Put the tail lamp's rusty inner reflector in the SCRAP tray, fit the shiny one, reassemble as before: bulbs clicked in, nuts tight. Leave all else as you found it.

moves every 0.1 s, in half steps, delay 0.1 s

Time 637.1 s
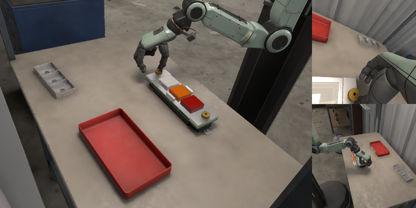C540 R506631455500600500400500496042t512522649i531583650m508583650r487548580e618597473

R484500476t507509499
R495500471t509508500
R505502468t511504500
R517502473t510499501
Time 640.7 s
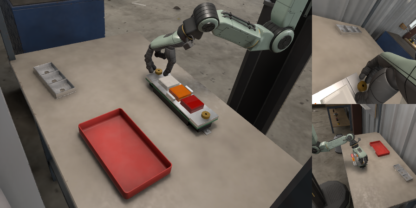C540 R515631452500600500411500545035t519529649i531583650m508583650r487548580e621597474

R502500500500500500500
hold
hold
Rt500503500i500497500m500498500
Rt500507500i500494500m500494500
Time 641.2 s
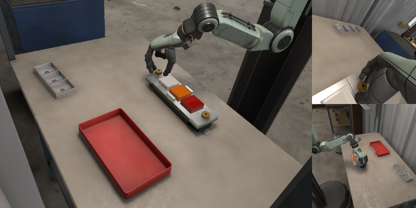C540 R515631452500600500411500546034t519529649i531583650m508583650r487548580e621597473

Ri500494500
Rt500506500i500494500m500494500
Rt500505500i500495500m500494500
Rt501507498i499496499m500497499r500500499
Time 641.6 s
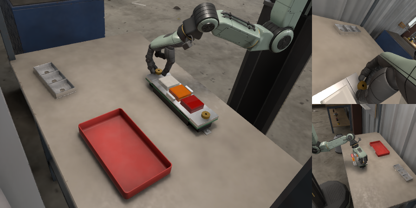C540 R515631452500600500411500546021t519536649i531576650m508577650r487548580e621597473

Rt501513496i499495498m500495497r500500496
Rt501515495i499495498m500494497
R500500500500496500500t501512496m500495497r500500496
R500498500500482500500t501513496i499493498m500493497r500500497
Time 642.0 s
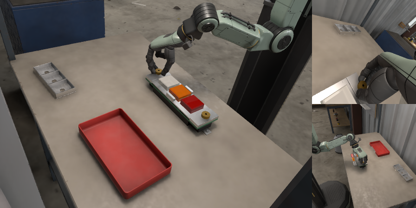C540 R515631452500600500411500546018t520538648i531574650m508576650r487548576e621597473

R498498502500466500500r500500497
R498500502500452500500t501514496m500492498r500501497
R500500500500444500500t501517496i498493498r500501497
R500498500500442502500t502520494i498492497m499491496r500501497
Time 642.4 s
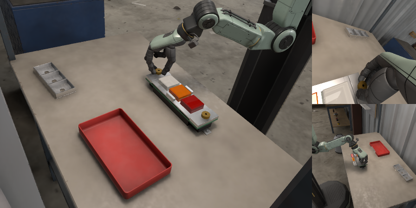C540 R515631452501600500402500518018t519538648i531574650m508576650r487549572e625597474

R500498502498442502500m499490496r500501497
R498498502498440500500r500501497
R498500502500440500500r500501498
R498500500500440500500
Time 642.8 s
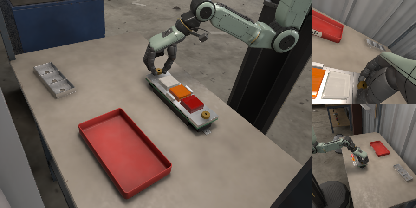C540 R515631452500600500402500479017t519538649i531574649m507575649r487550569e626597474

R498500500500440500500
R498498500500438500500
R498498500500432500500
R498500500498426498500
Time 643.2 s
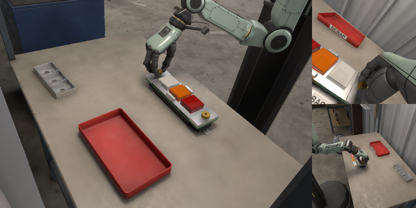C540 R515631452499600501426500432017t519538649i531574649m507575649r487551568e615597473

R498500500498428498500
R498498500500442498500
R498498500500460498500
R498496500
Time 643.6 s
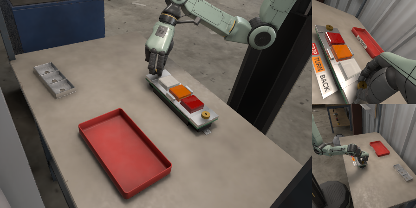C540 R515631452499600500462500407017t520538649i531574649m507575649r487551568e605596475

R500494498500496498500
R500496498
Rt500517495i499492498m500493497r500501499
Rt500513496i499494499m501495498
